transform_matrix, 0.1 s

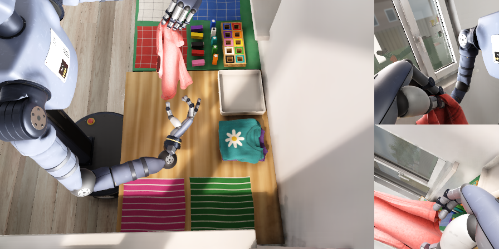R 473 -30 963, -30 92 26, 95 31 0, 52, tips 15 11 125, 21 82 126, 4 74 125, -16 136 106, -32 107 101. L 451 94 1264, -54 -35 -77, 26 80 -54, 0, tips 13 -44 125, 23 -52 126, 2 -52 127, -13 -47 122, -28 -49 109. Base. Camera 487 -534 1985, 2 37 -93, 100 -3 1
right matrix: 0.081 0.951 -0.300 0.473 -0.243 0.310 0.919 -0.030 0.967 -0.002 0.256 0.963; gripper: 0.052; thumb: 0.015 0.011 0.125; index: 0.021 0.082 0.126; middle: 0.004 0.074 0.125; ring: -0.016 0.136 0.106; little: -0.032 0.107 0.101
left matrix: -0.800 0.257 -0.542 0.451 0.492 0.798 -0.347 0.094 0.343 -0.545 -0.765 1.264; gripper: 0.000; thumb: 0.013 -0.044 0.125; index: 0.023 -0.052 0.126; middle: 0.002 -0.052 0.127; ring: -0.013 -0.047 0.122; little: -0.028 -0.049 0.109
base: 0.000 0.000 0.000

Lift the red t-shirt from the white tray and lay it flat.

right matrix: 0.081 0.951 -0.300 0.473 -0.243 0.310 0.919 -0.030 0.967 -0.001 0.256 0.963; thumb: 0.015 0.012 0.125; little: -0.033 0.110 0.098
left matrix: -0.800 0.258 -0.542 0.451 0.493 0.798 -0.347 0.094 0.343 -0.545 -0.765 1.265; thumb: 0.020 -0.080 0.107; index: 0.018 -0.031 0.116; middle: 0.005 -0.039 0.120; little: -0.027 -0.050 0.109
